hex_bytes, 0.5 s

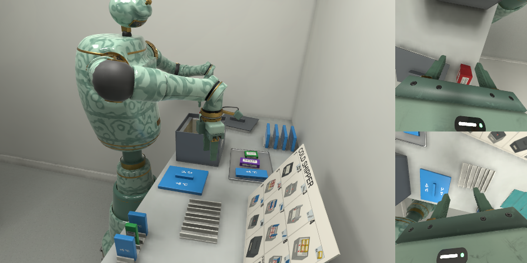R 48 405 684, 0 100 0, 29 0 -96, 56. L 60 470 1321, -1 100 0, -95 0 32, 70. Base. Camera 1498, 1 44 90, 100 -2 0

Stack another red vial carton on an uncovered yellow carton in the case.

8008008008008008007D72C79C9972808806868502800800800
